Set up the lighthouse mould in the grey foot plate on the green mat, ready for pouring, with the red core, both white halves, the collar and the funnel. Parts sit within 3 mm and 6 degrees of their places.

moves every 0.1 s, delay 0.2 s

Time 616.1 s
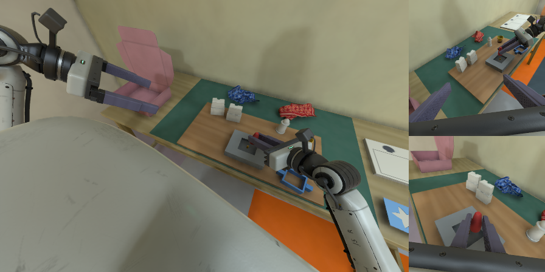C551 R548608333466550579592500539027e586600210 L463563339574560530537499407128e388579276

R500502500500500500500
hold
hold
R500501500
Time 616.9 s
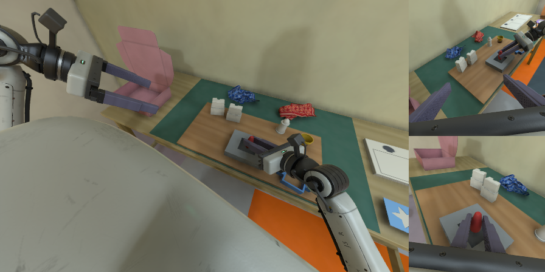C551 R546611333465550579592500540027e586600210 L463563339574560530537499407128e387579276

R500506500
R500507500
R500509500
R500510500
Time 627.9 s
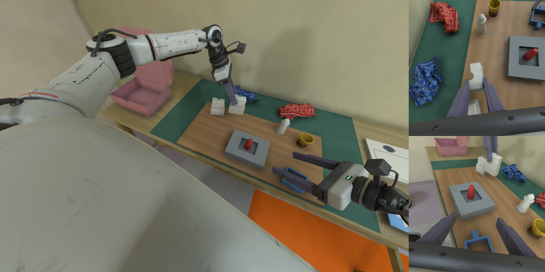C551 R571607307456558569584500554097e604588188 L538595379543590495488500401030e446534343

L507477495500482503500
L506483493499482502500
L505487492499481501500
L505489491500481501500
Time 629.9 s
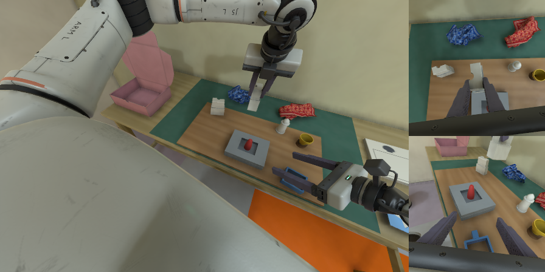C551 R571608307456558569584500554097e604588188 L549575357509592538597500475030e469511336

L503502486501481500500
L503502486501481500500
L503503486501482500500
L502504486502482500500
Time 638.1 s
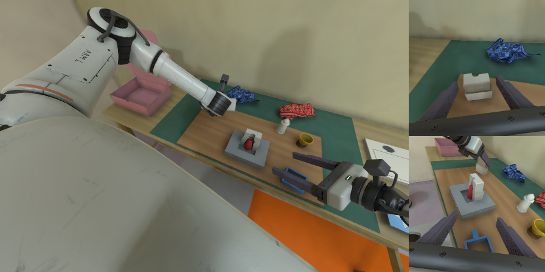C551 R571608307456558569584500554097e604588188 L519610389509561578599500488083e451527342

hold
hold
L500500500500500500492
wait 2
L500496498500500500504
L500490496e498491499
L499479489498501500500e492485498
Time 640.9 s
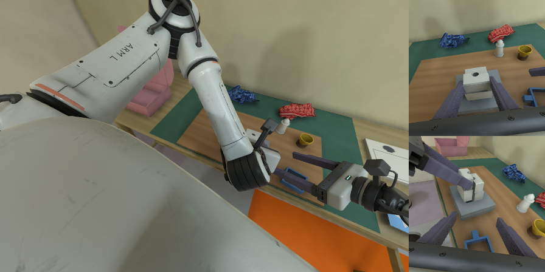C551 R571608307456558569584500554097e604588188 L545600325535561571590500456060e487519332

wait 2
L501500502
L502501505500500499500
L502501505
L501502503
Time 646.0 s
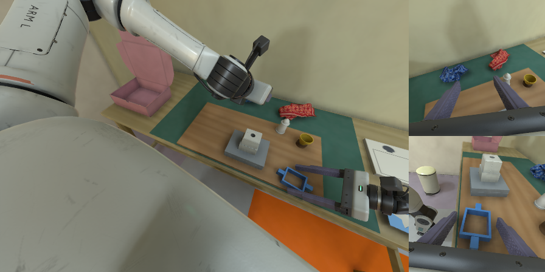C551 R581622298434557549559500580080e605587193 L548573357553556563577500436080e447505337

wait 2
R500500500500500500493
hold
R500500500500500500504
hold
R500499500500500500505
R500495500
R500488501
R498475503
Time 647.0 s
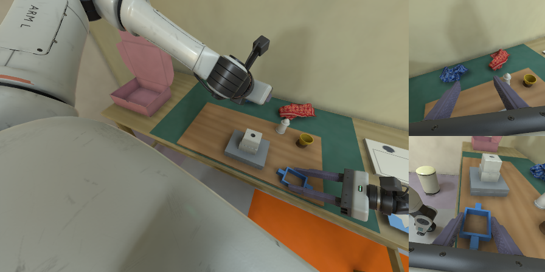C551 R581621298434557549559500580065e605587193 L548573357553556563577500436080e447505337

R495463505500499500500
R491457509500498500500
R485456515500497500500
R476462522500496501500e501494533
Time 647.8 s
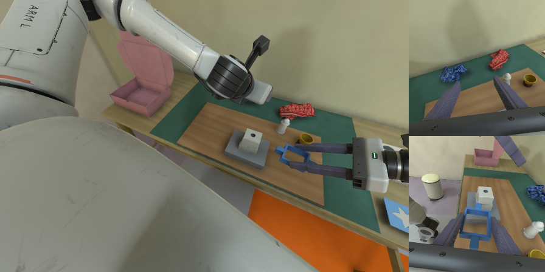C551 R569593310431557544554500584065e608579213 L548572357553556563577500436080e447505336

R462497535501496500500
R467502530500496500500
R473506523500496500500
R483508514501497500500
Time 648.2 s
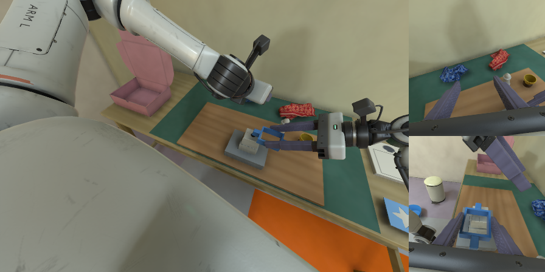C551 R552591326428557539547500588065e600577230 L548572357553556563577500436080e447505336

R493507507
R498505502
R499502500500500500500
hold
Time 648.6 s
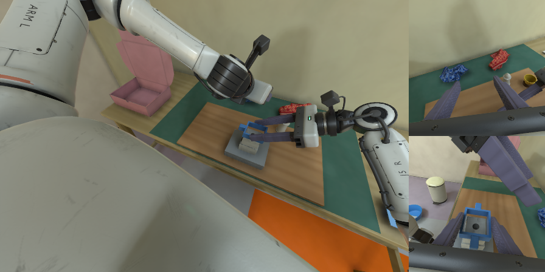C551 R545594331426557537544500590065e597577235 L548572357553556563577500436080e447505336

hold
R501501500
R501502500
R501503500
R501505500
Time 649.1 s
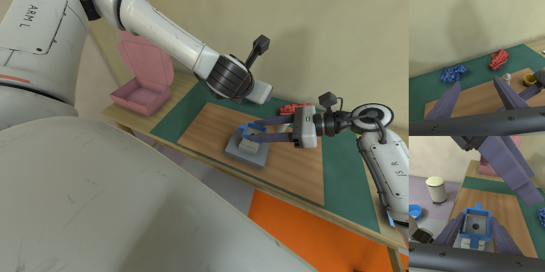C551 R545594331426557536544500590065e597577234 L548572357553556563577500436080e447505336

R500507500
R500508500
R500510500
R500515500
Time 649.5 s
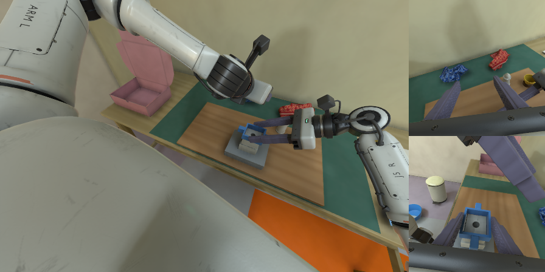C551 R545596331426557537544500590065e597578234 L548572357553556563577500436080e447505336

R500522499
R500527499
R500530499
R500529499
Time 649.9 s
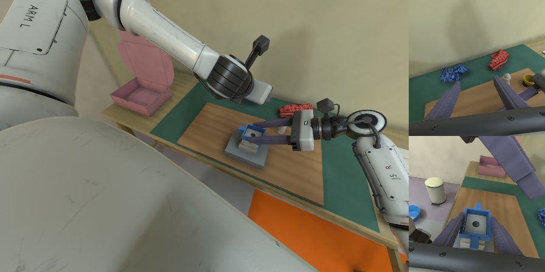C551 R546598332425554538544498590065e596580234 L548572357553556563577500436080e447505337

R500526499
R500524499
hold
hold
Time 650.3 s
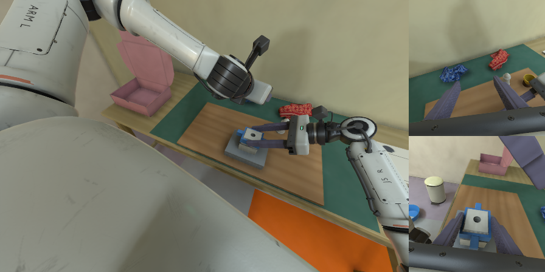C551 R546603332425554538544499590065e595581233 L548572357553556563577500436080e447505337

hold
R500516499497500496504
R499517500
R498516500496500496500
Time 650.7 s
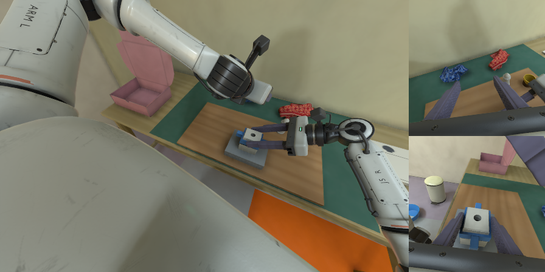C551 R545604332426555537544499590065e595581233 L548572357553556563577500436080e447505337

R497516500496500496500
hold
hold
hold
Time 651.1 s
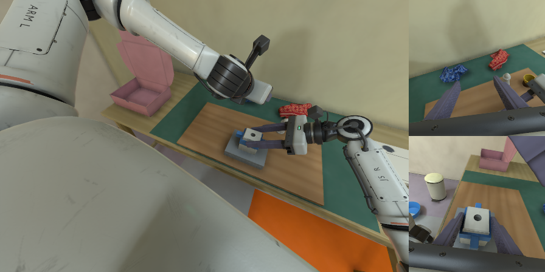C551 R545604332427558536544499590065e595580234 L548572357553556563577500436080e447505337

hold
R498516500
R498517500
R498519500
R498519500
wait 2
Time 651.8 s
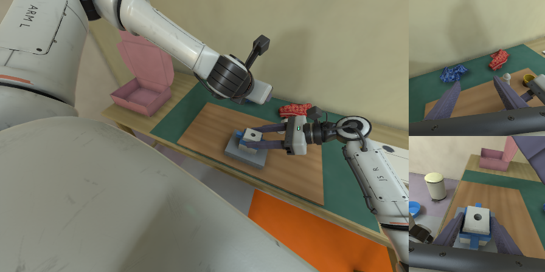C551 R545605332427558536544499590065e595580234 L548572357553556563577500436080e447505337

R499509500499500499500
R500502500500500500520
R500501500
hold
hold
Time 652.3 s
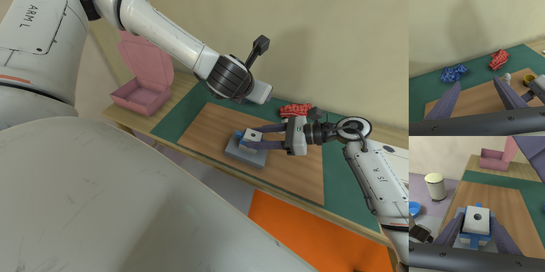C551 R545605332427557536544499590065e595580233 L548572357553556563577500436080e447505336

hold
hold
R502494499e499500500
R505488498
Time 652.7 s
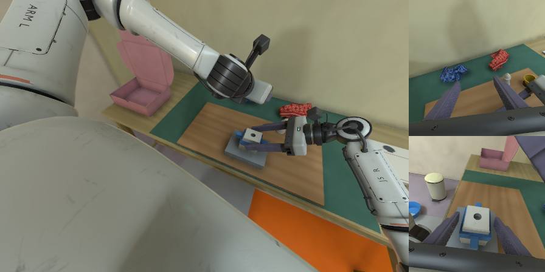C551 R545605332427558536544499590085e595580233 L548572357553556563577500436080e447505336

R511479497500503500500
R517471498500507501495
R524475500501511501500
R530485502501515501500
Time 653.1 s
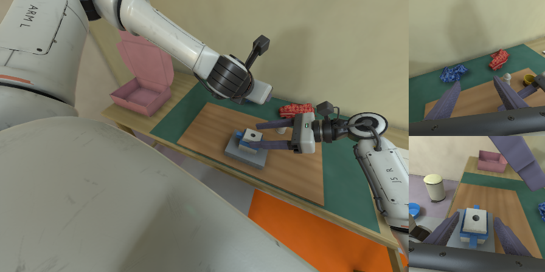C551 R550596331428557540549500587085e598579231 L548573357553556563577500436080e447505336

R539494503500517501500
R546499503501518501500
R551503503501518501500
R553504502501518501500
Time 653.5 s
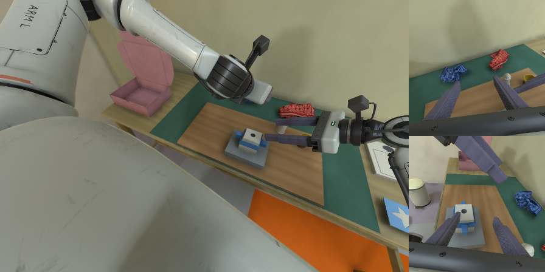C551 R567592332440556557569499572080e604579222 L548573357553556563577500436080e447505336

R554505502501518501500
R554508502501518501500e504504483
R551513502500518500500e501506485
R547518503500518500500
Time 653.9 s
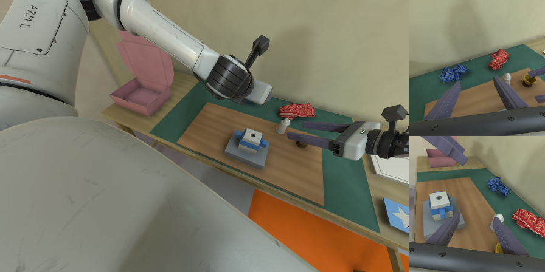C551 R590595333457554572586500551080e607580213 L548573357553556563577500436080e447505337

R538523505501516500500
R528527505501514500500
R516524504500510500500
R506516503500506500500
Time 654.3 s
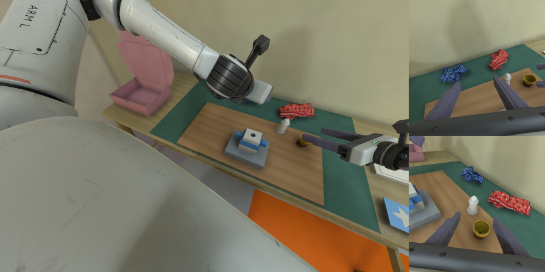C551 R608604334476554581596500529080e606583208 L548572357553556563577500436080e447505336

R502507502
hold
R500500500
hold
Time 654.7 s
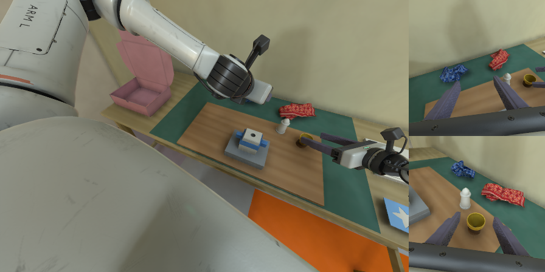C551 R610608335480554582597500523080e605585208 L548572357553556563577500436080e447505336

R499501500
R498505503
R497510507500501500500
R497514510
R497516511
R498512509501500500500
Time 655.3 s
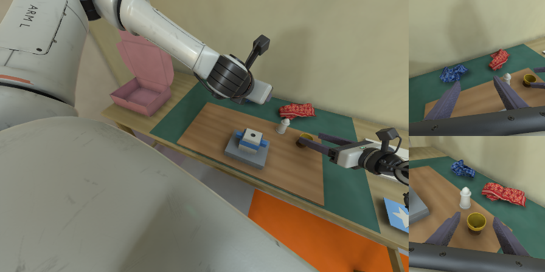C551 R609611337481554582597500523080e603586210 L548572357553556563577500436080e447505336

R499507506501500500466
R500503502
R500501500
hold
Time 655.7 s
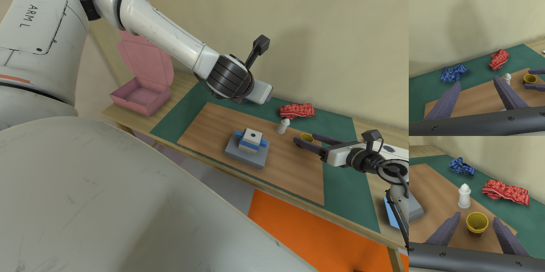C551 R608616341481553583597500523080e601587212 L548572357553556563577500436080e447505336

R500501500
hold
hold
hold
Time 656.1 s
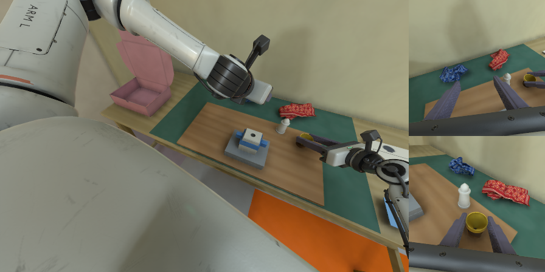C551 R608616341481553583597500523049e601587212 L548572357553556563577500436080e447505336

R500501500499500500495
hold
hold
R500496500500500500507
R499489500
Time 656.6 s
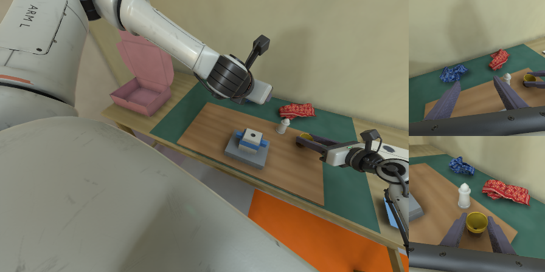C551 R608616341481553583597500523049e602587213 L548572357553556563577500436080e447505336

R496475500500499500500
R492464499500498500500
R485458498500497500500
R476458497500497500500
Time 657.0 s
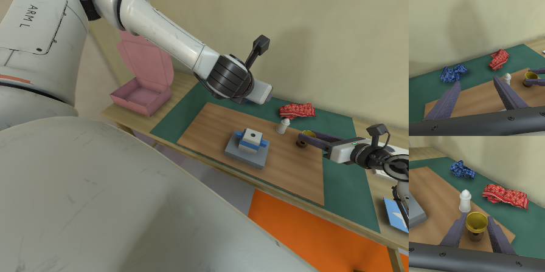C551 R606606340480553582597500524049e604584213 L548572357553556563577500436080e447505336

R466466495500497500500
R457474495500497500500
R451483494500497500500e494506504
R448489494500497501500
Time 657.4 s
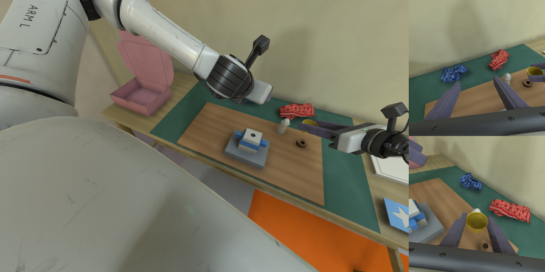C551 R592591338477554581596499528049e606581213 L548572357553556563577500436080e447505336

R447493494500498501500
R447494494500498500500
R447497494500498500500
R449500494500497500500
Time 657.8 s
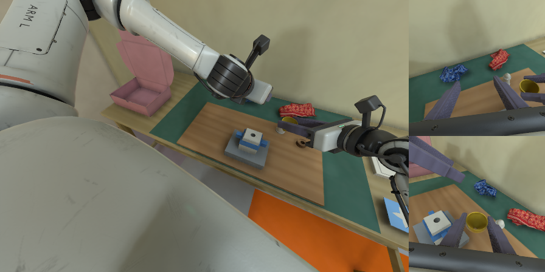C551 R569587336474554580595500531049e602585216 L548572357553556563577500436080e447505336

R456503495
R464506496500498501500
R478508497
R490507499
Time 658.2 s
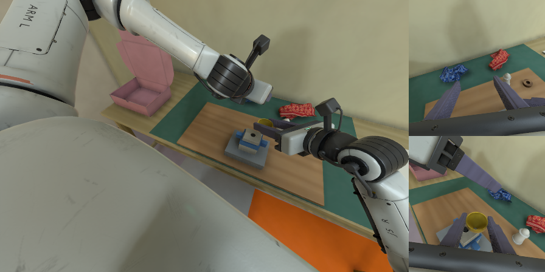C551 R549588333472553580594500533049e595590220 L548572357553556563577500436080e447505336

R496504500
hold
hold
hold
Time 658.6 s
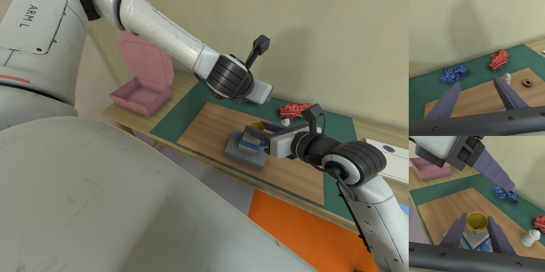C551 R546590333471553580594500534049e594591220 L548572357553556563577500436080e447505336

R501502500501500500500
R501503501
R500505501
R500506500
R500506500
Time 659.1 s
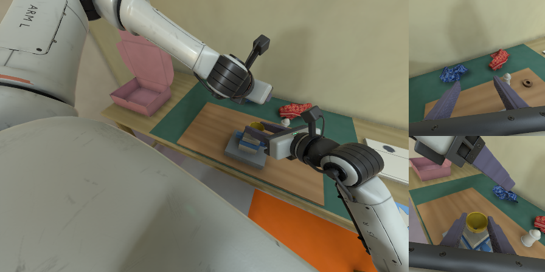C551 R546592333471553580594500534049e593591219 L548572357553556563577500436080e447505336

R500505500
R500505500
R500504500
R500502500
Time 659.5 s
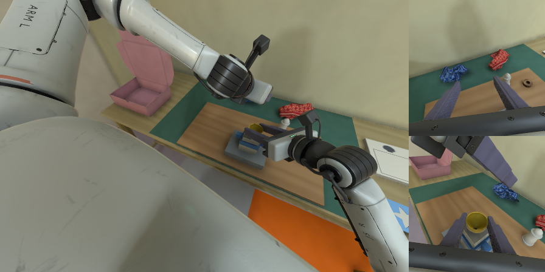C551 R546594333471553580594500534049e593592218 L548572357553556563577500436080e447505336

hold
hold
R501501500500500499520
hold
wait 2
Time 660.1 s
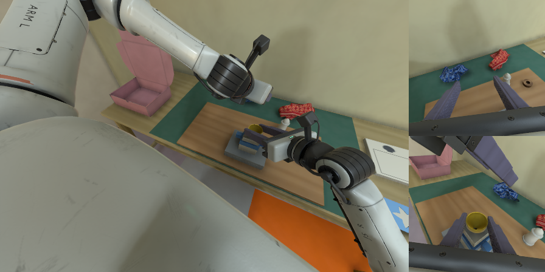C551 R546594333471552580594499534049e593592218 L548572357553556563577500436080e447505336

R500500500
hold
hold
hold
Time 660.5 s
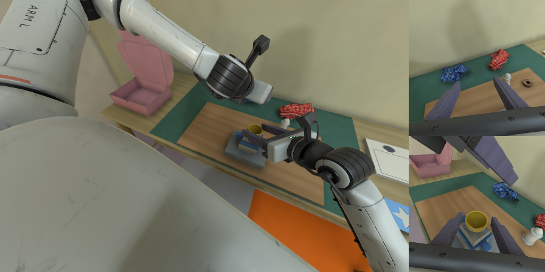C551 R546595333472553580594499534069e593592218 L548572357553556563577500436080e447505336

R502494495
R506487488
R514477479
R520471474
R519475477
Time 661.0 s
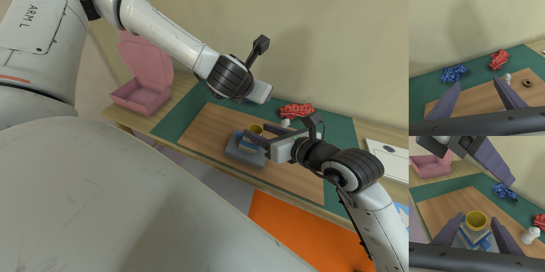C551 R548591329472553580594499534069e597591215 L548572357553556563577500436080e447505336

R515483485
R508492493
hold
R500500500
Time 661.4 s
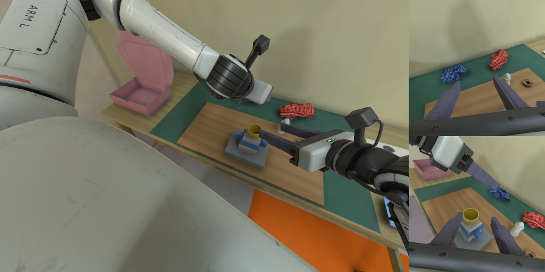C551 R556581321472553580594499534069e602587210 L548572357553556563577500436080e447505336

hold
hold
hold
hold
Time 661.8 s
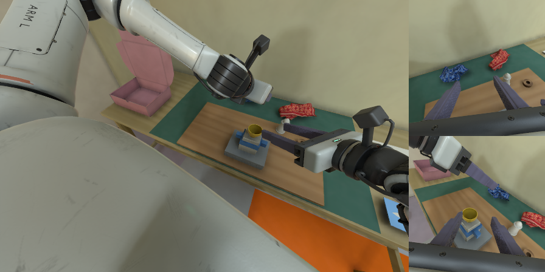C551 R556581321472553580594499534069e603587210 L548572357553556563577500436080e447505336

hold
hold
hold
hold
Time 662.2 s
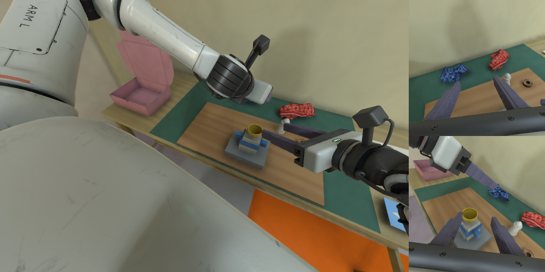C551 R556581321472553580594499534069e603587210 L548572357553556563577500436080e447505336

done
